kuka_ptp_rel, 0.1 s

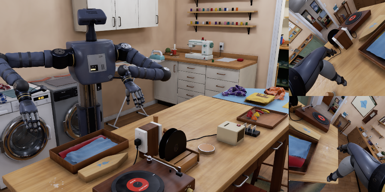R joints 66 100 -83 114 65 -28 29, 466 -480 207, 18 1 -98, 98 1 18, 96, tips 15 -12 123, 21 106 124, 4 106 125, -13 107 122, -28 103 103. L joints 60 34 -78 135 22 -103 84, 439 76 203, 14 0 -99, -99 0 -14, 96, tips 15 12 123, 21 -105 124, 4 -106 125, -13 -107 121, -28 -104 102. Torso joints 816. Base. Camera 1767 -677 734, -81 51 -30, 54 84 -2

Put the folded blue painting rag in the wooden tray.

R: PTP_REL {A1 0.04, A2 -0.01, A3 0.04, A4 0.14, A5 -0.17, A6 -0.13, A7 0.22}
